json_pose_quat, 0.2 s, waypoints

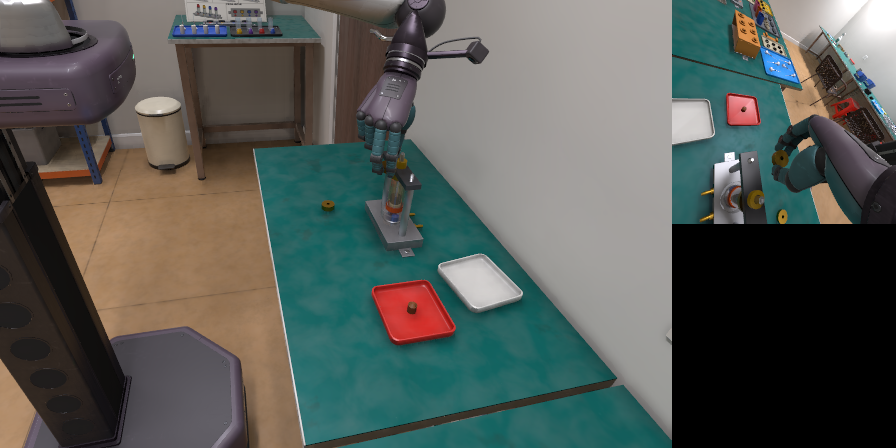R 546 -109 165, 0 1 -100, -62 -78 -1, 19, tips 15 28 124, 24 62 126, 6 63 125, -10 42 56, -22 42 51. Base. Camera 306 -677 485, 21 78 -59, 97 -23 5
{"arm": {"position": [0.546, -0.109, 0.165], "rotation": [0.006, -0.944, 0.330, 0.002], "gripper": 0.019, "thumb": [0.015, 0.028, 0.124], "index": [0.024, 0.062, 0.126], "middle": [0.006, 0.063, 0.125], "ring": [-0.010, 0.042, 0.056], "little": [-0.022, 0.042, 0.051]}, "base": [0.000, 0.000, 0.000]}

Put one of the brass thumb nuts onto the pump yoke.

{"arm": {"position": [0.573, -0.113, 0.178], "rotation": [0.000, -1.000, 0.004, 0.000], "gripper": 0.004, "thumb": [0.017, 0.046, 0.118], "index": [0.023, 0.053, 0.123], "middle": [0.006, 0.055, 0.122], "ring": [-0.011, 0.042, 0.056]}}
